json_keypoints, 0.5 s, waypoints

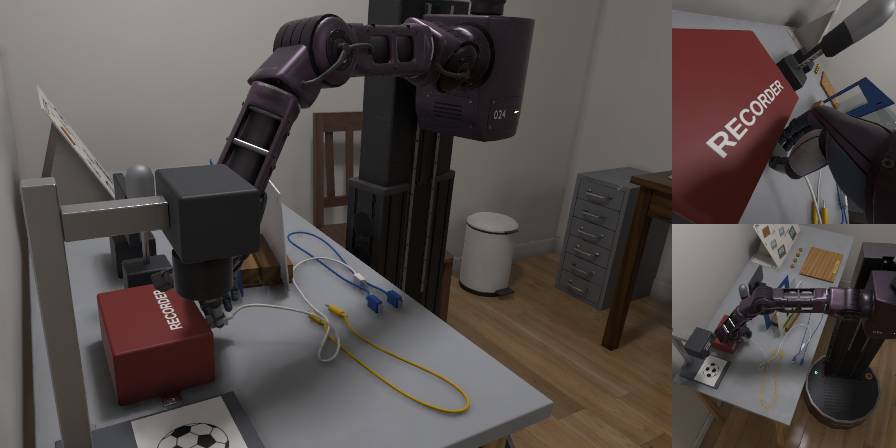R 40 -608 49, 3 19 -98, -97 25 2, 16, tips 13 25 104, 18 53 105, 4 54 105, -10 48 103, -23 50 92. Base. Camera 634 -969 445, -66 67 -35, 70 72 4
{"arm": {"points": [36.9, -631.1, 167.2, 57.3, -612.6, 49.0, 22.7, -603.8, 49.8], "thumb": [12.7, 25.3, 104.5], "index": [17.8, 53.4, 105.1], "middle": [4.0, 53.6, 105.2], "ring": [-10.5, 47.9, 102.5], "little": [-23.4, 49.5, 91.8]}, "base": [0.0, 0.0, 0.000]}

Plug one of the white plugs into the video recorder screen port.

{"arm": {"points": [36.0, -641.4, 166.6, 49.2, -621.4, 48.5, 28.8, -616.2, 49.0], "thumb": [13.8, 45.4, 97.4], "index": [17.2, 41.2, 100.4], "middle": [3.6, 45.4, 102.3], "ring": [-10.5, 48.7, 102.5], "little": [-23.3, 50.4, 91.8]}, "base": [0.0, -0.1, 0.000]}
